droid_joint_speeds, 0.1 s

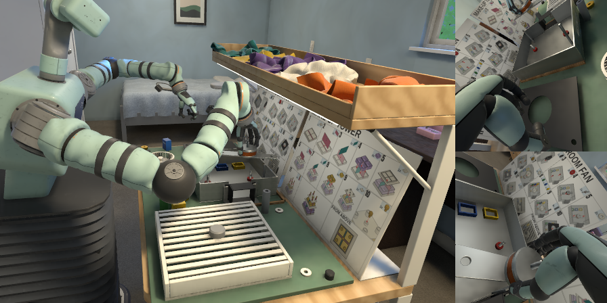R joints 73 45 -29 94 95 -101 42, 610 -124 168, 0 0 -100, 78 63 0, 48, tips 12 10 104, 18 70 105, 3 71 105. L joints 57 93 -38 114 122 -63 2, 499 285 145, 1 0 -100, -64 77 0, 19, tips 14 -17 90, 14 -61 92, 5 -36 62. Torso joints 158. Base. Camera 296 -978 521, 27 89 -37, 96 -27 4

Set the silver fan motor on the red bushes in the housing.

[-0.05, -0.48, -0.18, -0.06, -0.15, 0.22, -0.62, 0.59, 0.000, 0.000, 0.000, 0.000, 0.000, 0.000, 0.000, 0.000, 0.000, 0.00, 0.01, 0.00, 0.01, 0.00, 0.00, 0.00, 0.76, 0.000, 0.000, 0.000, 0.000, 0.000, 0.000, 0.000, 0.000, 0.000, -0.001, 0.000, 0.000, 0.00]
